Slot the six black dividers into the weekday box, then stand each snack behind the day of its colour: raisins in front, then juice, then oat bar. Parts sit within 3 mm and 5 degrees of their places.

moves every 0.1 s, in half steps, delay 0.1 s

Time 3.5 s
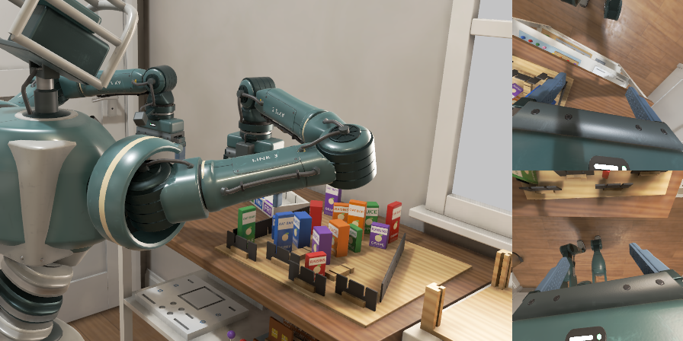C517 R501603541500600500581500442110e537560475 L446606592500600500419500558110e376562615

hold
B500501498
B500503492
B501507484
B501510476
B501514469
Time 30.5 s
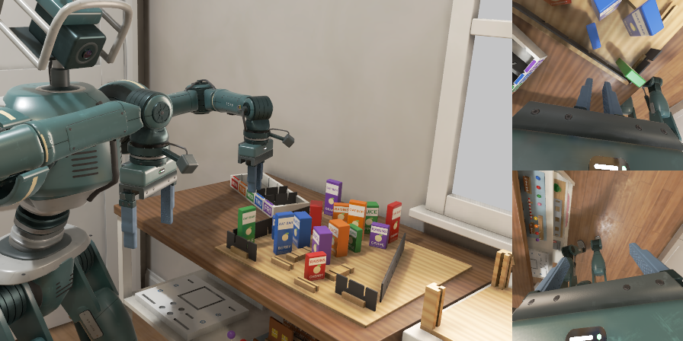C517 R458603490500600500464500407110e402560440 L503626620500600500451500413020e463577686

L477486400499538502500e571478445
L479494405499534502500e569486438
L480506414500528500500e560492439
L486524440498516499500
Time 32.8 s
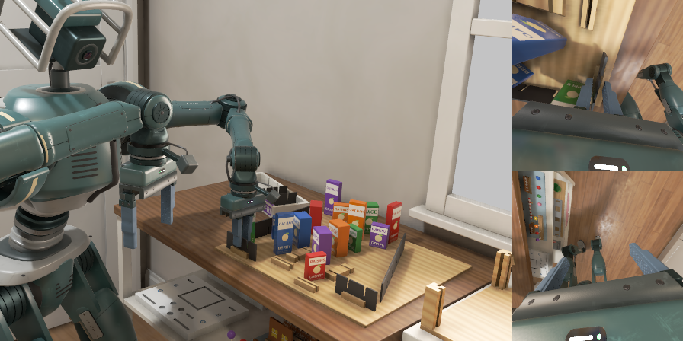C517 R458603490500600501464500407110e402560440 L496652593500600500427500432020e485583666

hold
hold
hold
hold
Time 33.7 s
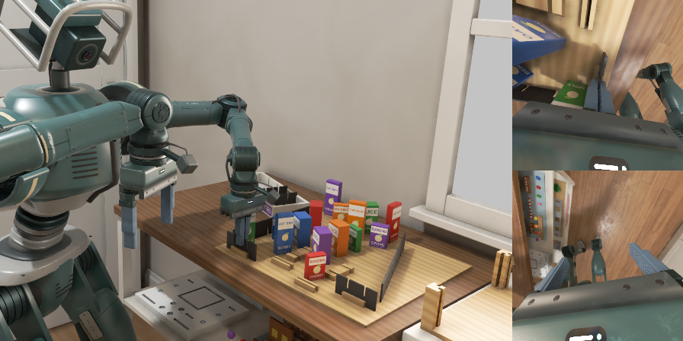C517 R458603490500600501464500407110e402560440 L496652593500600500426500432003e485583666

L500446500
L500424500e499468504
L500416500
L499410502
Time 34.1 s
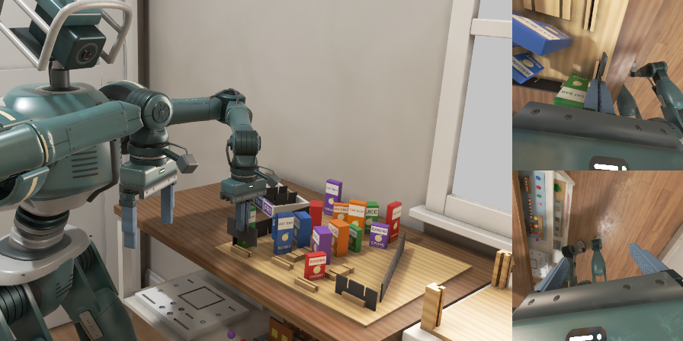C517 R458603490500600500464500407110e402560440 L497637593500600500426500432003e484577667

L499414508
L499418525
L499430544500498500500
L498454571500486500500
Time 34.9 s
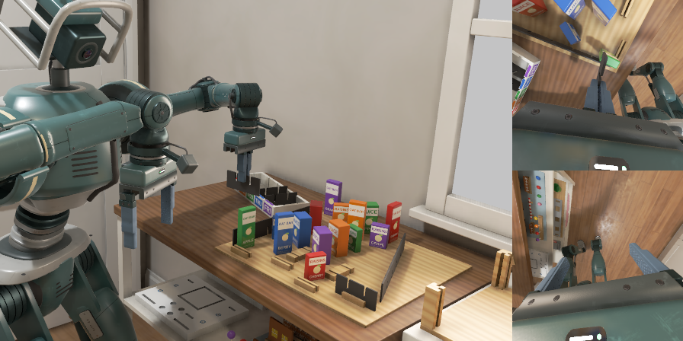C517 R458603490500600501464500407110e402560440 L496618620500600499442499419003e463576686

L497518607502468501500
L497516607502470501500
L497516607502470501500e412518526
L497516607500470500500e417518519
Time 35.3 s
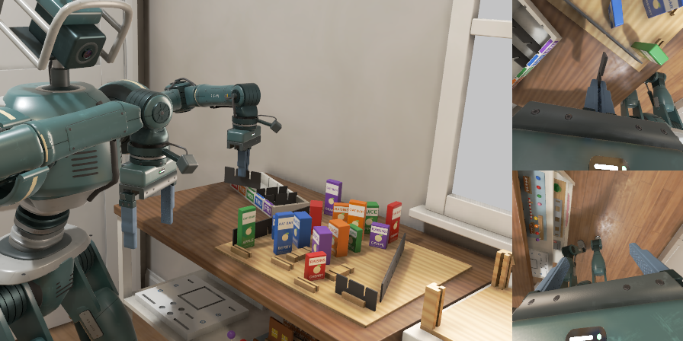C517 R458603490500600501464500407110e402560440 L495622643500600500462500408003e442580694

L497518607500470500500e426520511
L497518607502468501500
L497518607502468501500
L497516607501470498500
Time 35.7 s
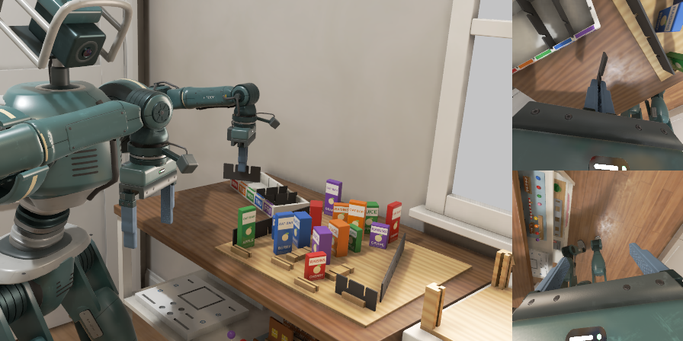C517 R458603490500600501464500407110e402560440 L495626666499600499485499401003e428583696

L497516607501470498500
L497516607502470501500e470506500
L500516606502470501500e481506500
L498516606500468500500e487502500
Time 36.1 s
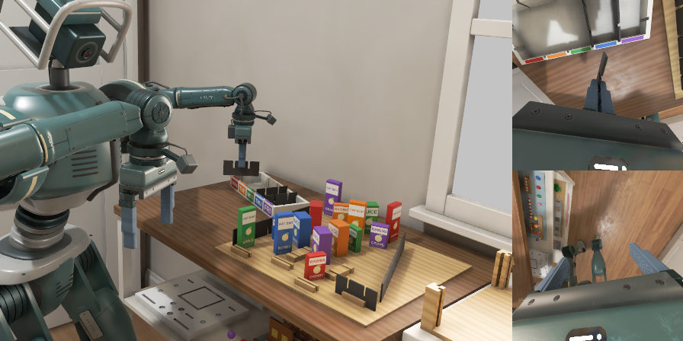C517 R458603490500600501464500407110e402560440 L494629689499600499507499400003e421583696

L497518607501468498500e492502499
L497518607503470499500e500500500
L498516606502470501500e513500500
L499516604502470501500
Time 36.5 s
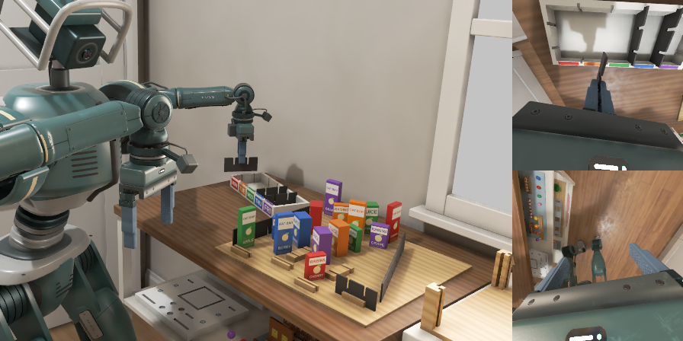C517 R458603490500600501464500407110e402560440 L494633712500600499530500405003e421583696

L498516599500472500500
L499514580502484501500
L501508556503494499500
L502504529
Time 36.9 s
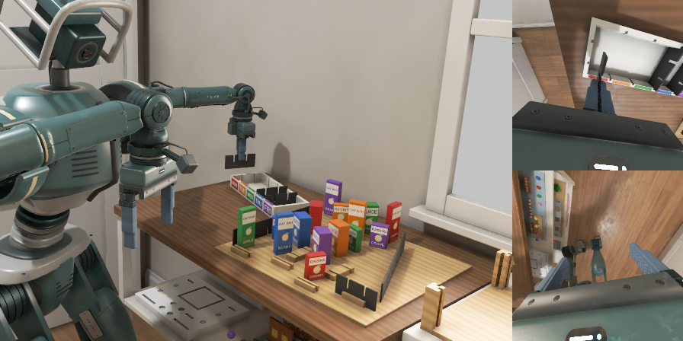C517 R458603490500600500464500407110e402560440 L493636729500600500543500409003e426582696

hold
hold
hold
B501499500
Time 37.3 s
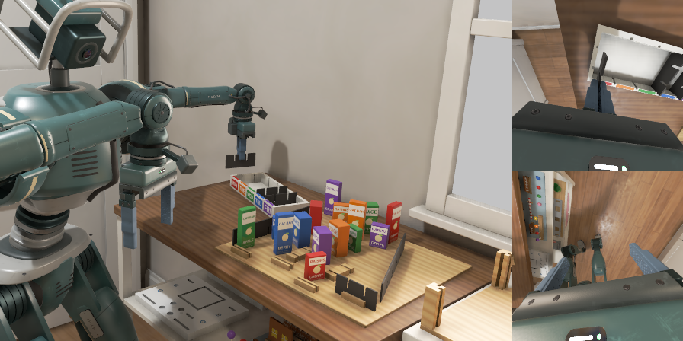C517 R458603490500600501464500407110e402560440 L493636730500600500542500409003e427582696

B508496498
B522489496
B536482493
B544477492
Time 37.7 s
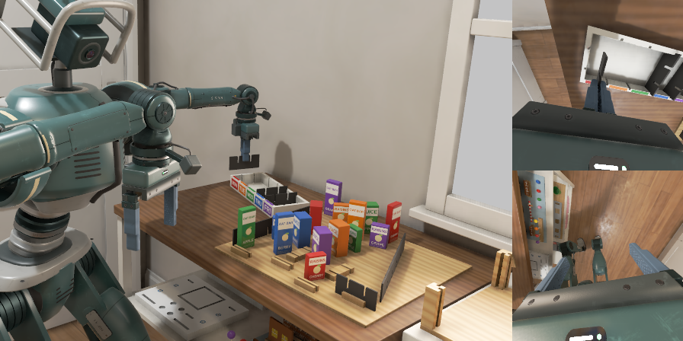C517 R463603483500600500463500407110e407560433 L501636723500600500541500409003e434582689

B545477491
B539480492
B528486494
B513494498
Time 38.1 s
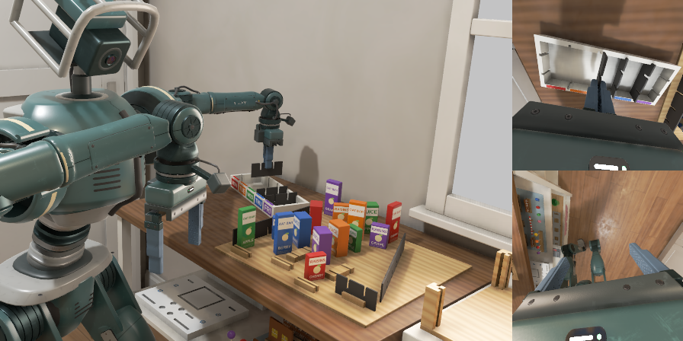C517 R474603466500600501461501408110e416560418 L518636705500600500539500408003e449582674

hold
hold
hold
hold
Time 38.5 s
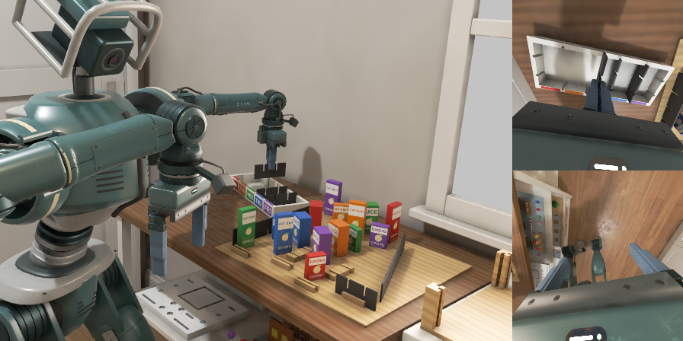C517 R474603467500600500461500408110e417560418 L517636706500600500539500408003e450582673

hold
hold
L489510507500498500500
L480520514500496500500
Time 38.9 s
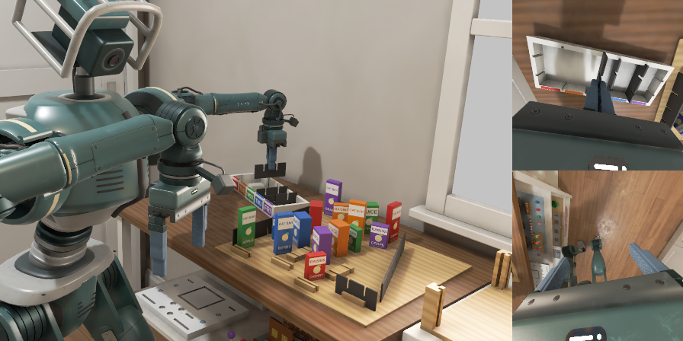C517 R474603466500600500461500408110e417560418 L517636706500600500539500408003e450582673

L475524516500496500500
L477522515500496500500
L486514510
hold
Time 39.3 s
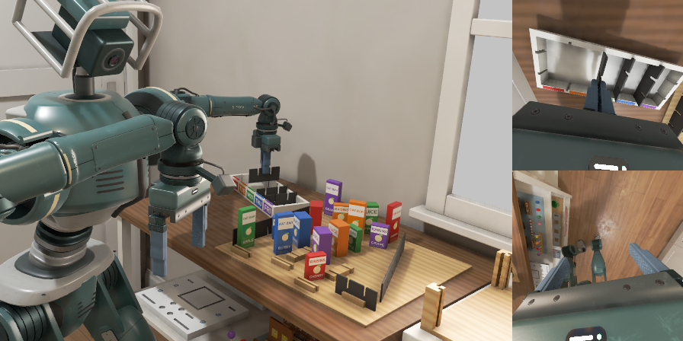C517 R474603466500600500461500408110e417560418 L513641709500600500542500409003e447583673

hold
hold
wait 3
L502510501
L502518501
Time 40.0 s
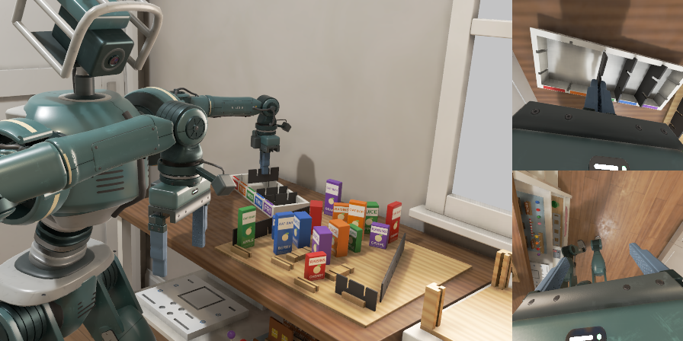C517 R474603466500600501461500408110e417560418 L512642709500600500542500409003e446583673

L502518501
L500514500
L500508500
hold
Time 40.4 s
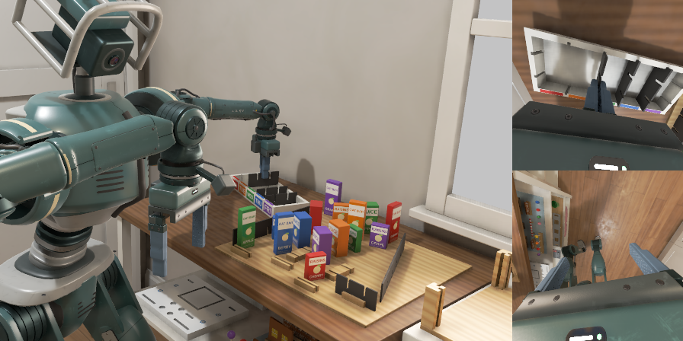C517 R474603466500600501461500408110e417560418 L512645709500600500542500409003e447583673

hold
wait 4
L500518500
L500536500
L502538501e505514498
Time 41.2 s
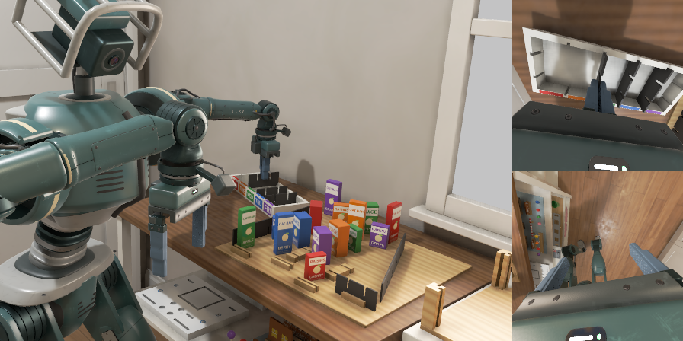C517 R474603466500600501461500408110e417560418 L512647709500600500542500409003e447584673

L502528501
L500516500
hold
hold
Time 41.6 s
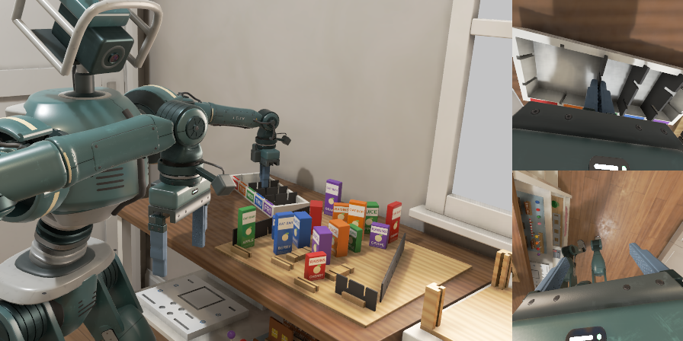C517 R474603466500600501461500408110e417559418 L513652709500600500542500409003e448585673

hold
L498504499500500500513
hold
hold
hold
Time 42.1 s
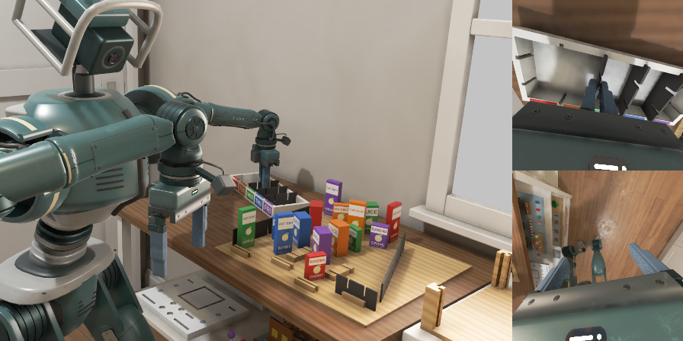C517 R474603466500600501461500408110e417559418 L513653709500600500542500409013e448585673

hold
hold
hold
L500474500
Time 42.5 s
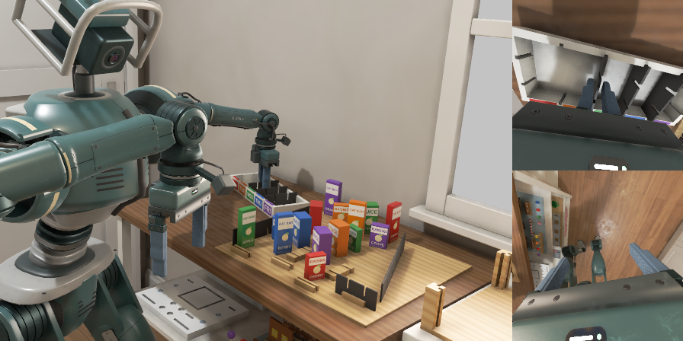C517 R474603466500600500461500408110e417559418 L513653709500600500542500409016e448585673

L501448498
L502430490
L506424477500500500504
L515440448500504500500e489496500
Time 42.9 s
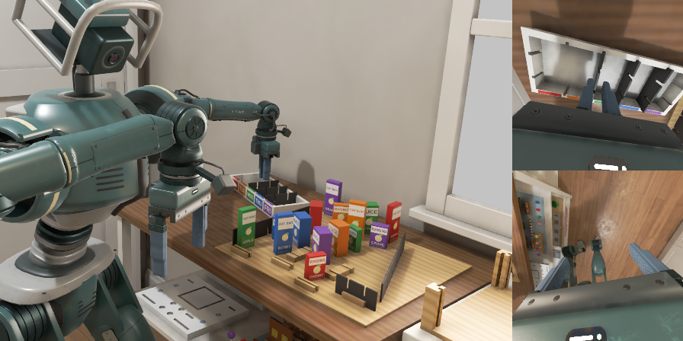C517 R474603466500600500461500408110e417559418 L513643708500600500542500409016e446583673

L522462421500510500500e494506500
L526482403500518500500
L528494398500522500500
L529500396499524502500
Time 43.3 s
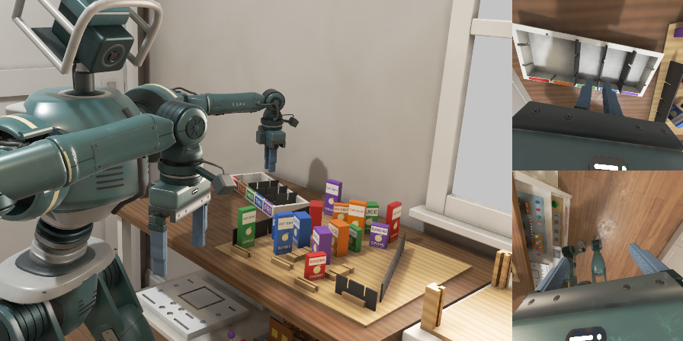C517 R474603466500600501461500408110e417559418 L518634690501600501533501406020e444582673

L532500395497524501500
L531500396498524499500e528500499
L529500396500524500500e535504498
L529498396500524500500
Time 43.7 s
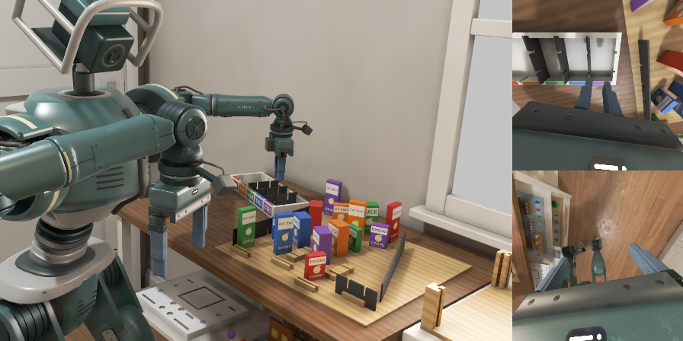C517 R474603466500600500461500408110e417559418 L524634668500600501516501401020e450582673

L529498396498524499500
L529500396497524501500
L529500396499524502500
L529498396500524500500
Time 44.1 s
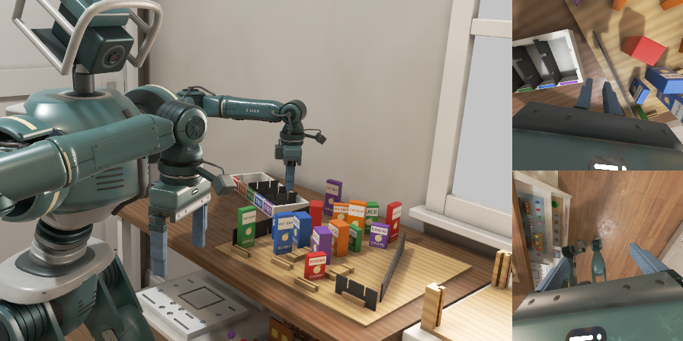C517 R474603466500600500461500408110e417559418 L530633645500600500498500400020e462580671

L529498396500524500500
L529498396498524499500
L532498395498524499500
L531498396500524500500
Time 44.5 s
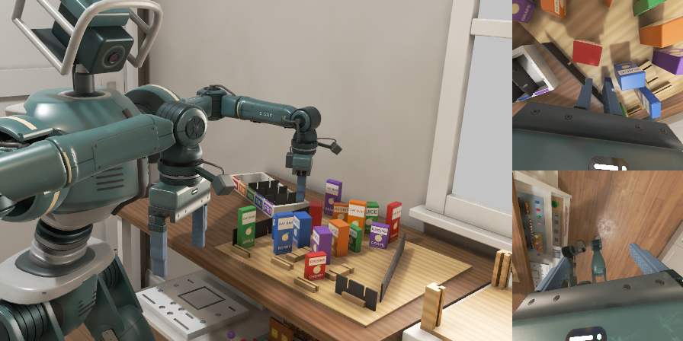C517 R474603466500600500461500408110e417559418 L536633623500600500480500402020e478577666

L529500396500524500500
L529500396500524500500
L529498396498524499500e575488440
L529498396498524499500e569484438
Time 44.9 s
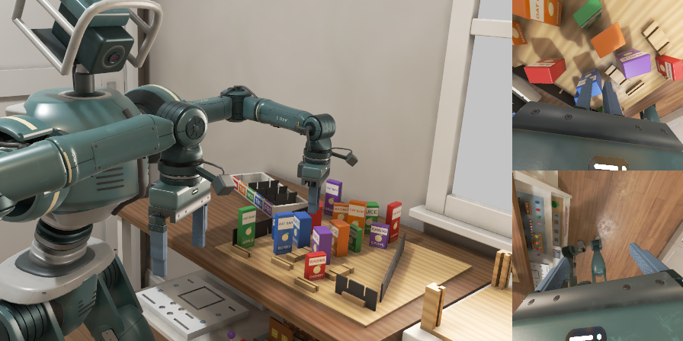C517 R474603466500600500461500408110e417559418 L542633603500600501465501406020e491576658

L529498396500524500500
L529500396500524500500
L529500396498524499500
L527498397498524499500
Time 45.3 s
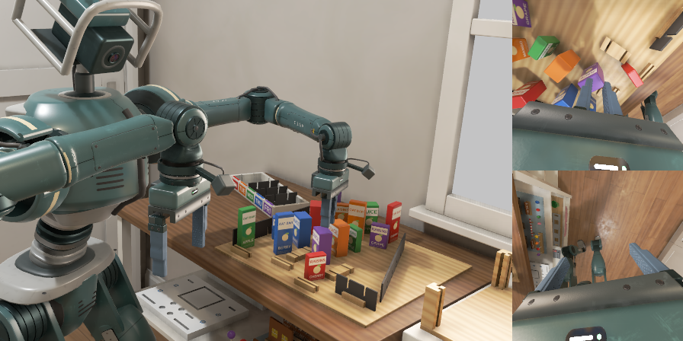C517 R474603466500600500461500408110e417559418 L548633581499600501449500414020e506574642

L527498397500524500500
L529498396500524500500
L529500396500522500500
L528510399498518499500
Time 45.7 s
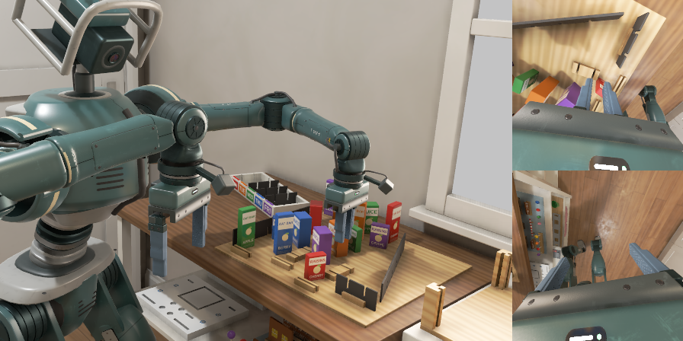C517 R474603466500600500461500408110e417559418 L554633559499600501434500425020e517573623

L524522409499514497500
L518532438e511508434
L511538470
L505526493
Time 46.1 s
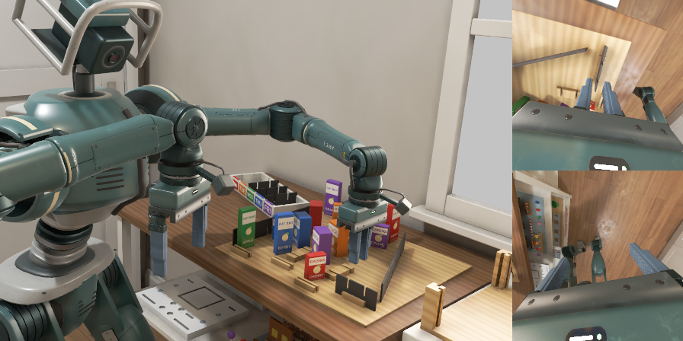C517 R474603466500600500461500408110e417559418 L559637540500600501427500432020e521575604

hold
hold
L500500500500500500500
hold
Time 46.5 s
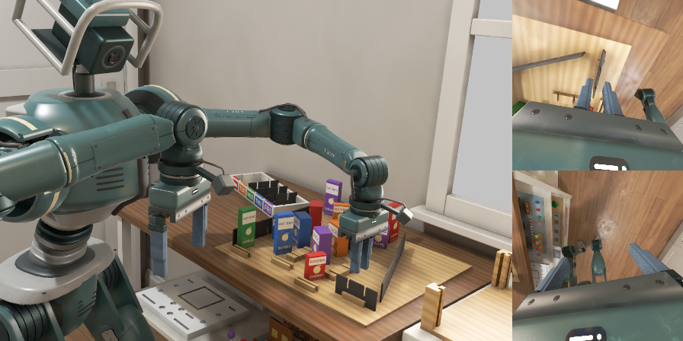C517 R474603466500600500461500408110e417559418 L560640539500600500427500432020e521576603

L500500500
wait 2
L500524500
L500550500
L500558500
L500548500
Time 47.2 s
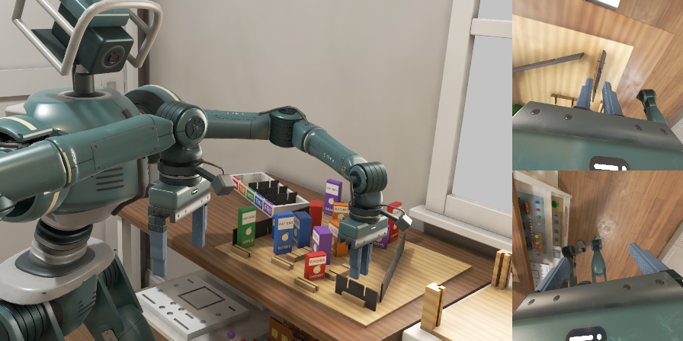C517 R474603466500600500461500408110e417559418 L560645539500600501427500432020e521579602

L498530499
L500510500
hold
L500500500500500500480
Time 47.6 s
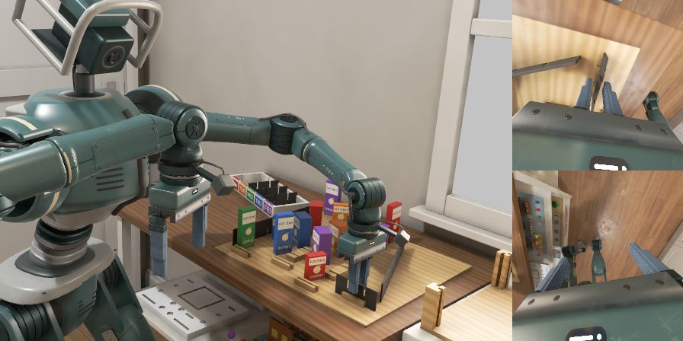C517 R474603466500600500461500408110e417559418 L560652539500600500427500432020e521582601

L500500500
hold
hold
hold
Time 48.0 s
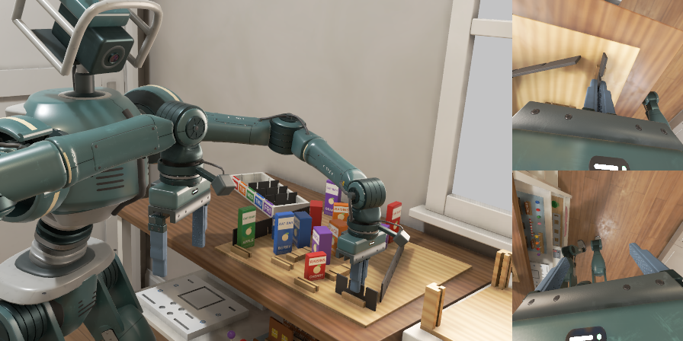C517 R474603466500600501461500408110e417559418 L560652539500600500427500432003e521582601

hold
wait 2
L502474501
L501446503
L501422504
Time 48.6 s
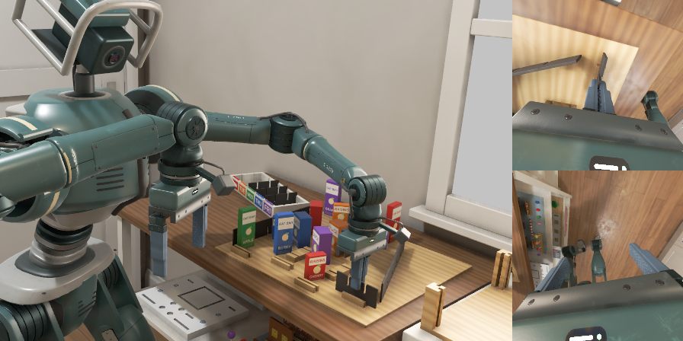C517 R474603466500600501461500408110e417559418 L560647539500600500427500432003e521580602

L497414509
L492412523
L487418536
L483430558500496500500
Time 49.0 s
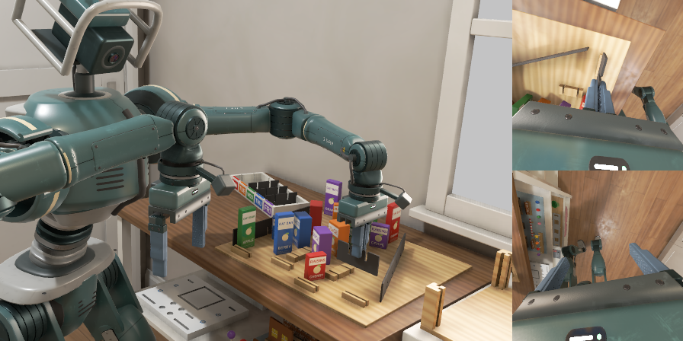C517 R474603466500600501461500408110e417559418 L558628544500600500427500432003e521572608

L478444577500490500500
L472466594499482502500
L470484602499478502500
L470496606501476503500
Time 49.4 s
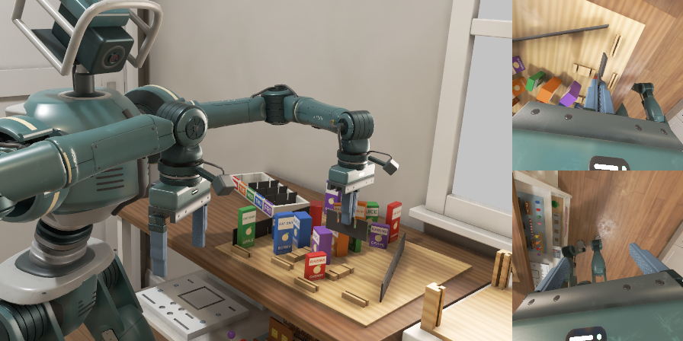C517 R474603466500600501461500408110e417559418 L554620560500600500434500425003e517569622

L470504606502476501500e450502591
L470508606500478500500
L468506605500478500500
L470506606500478500500
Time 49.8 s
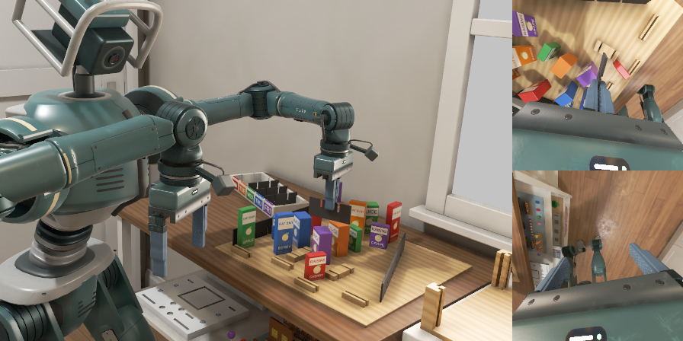C517 R474603466500600501461500408110e417560418 L546621585500600500449500414003e503571646

L470506606502478501500
L469506608501476503500
L468506607499476502500
L468508607500478500500
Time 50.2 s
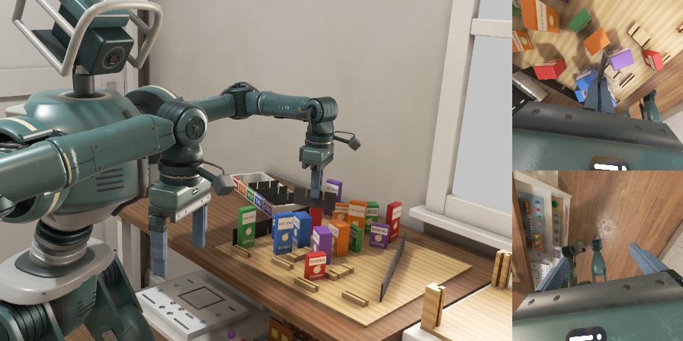C517 R474603466500600501461500408110e417560418 L540622608500600499465499406003e487575661

L468508605502478501500
L470508606502478501500
L470506606500478500500
L470506606500478500500
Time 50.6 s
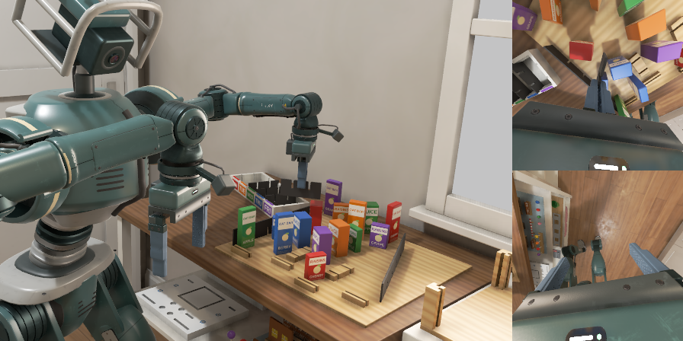C517 R474603466500600501461500408110e417560418 L533624631500600500481500402003e469579669

L470508606502478501500e432518518
L468508605502478501500e436522513
L468506607500476500500e439518510
L468506607500476500500e447512506
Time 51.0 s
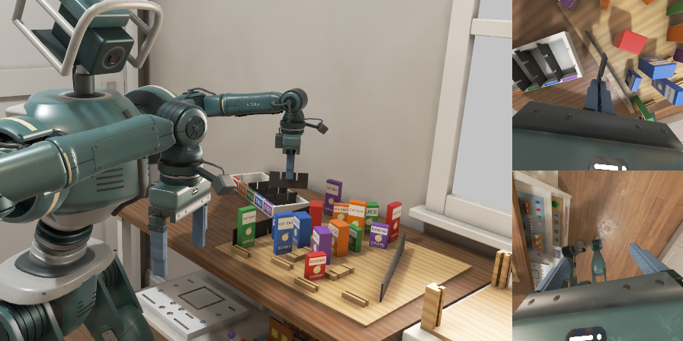C517 R474603466500600501461500408110e417559418 L526625654500600500498500400003e455583673

L468508605502478501500e452510504
L471508604502478501500e463510502
L470506606500478500500
L468506605500478500500
